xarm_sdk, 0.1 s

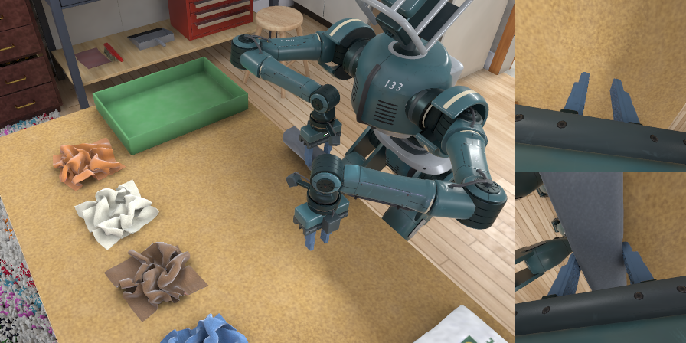R 275 -22 65, -1 -1 -100, 100 0 -1, 54. L 495 274 143, 0 0 -100, -100 0 0, 30. Base. Camera 960 788 999, -37 -62 -69, -86 51 1
right.set_servo_cartesian([274.6, -21.7, 65.4, -179.7, 0.7, 90.2])
right.set_gripper_position(419)
left.set_servo_cartesian([495.3, 273.6, 143.1, 179.8, 0.0, -90.1])
left.set_gripper_position(235)
base.move(0.0, 0.0, 0.0)

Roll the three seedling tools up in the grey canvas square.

right.set_servo_cartesian([291.4, -21.7, 57.8, -179.8, 0.7, 90.2])
right.set_gripper_position(397)
left.set_servo_cartesian([495.3, 273.7, 143.1, 179.8, 0.0, -90.1])
base.move(-0.1, 0.1, 0.0)
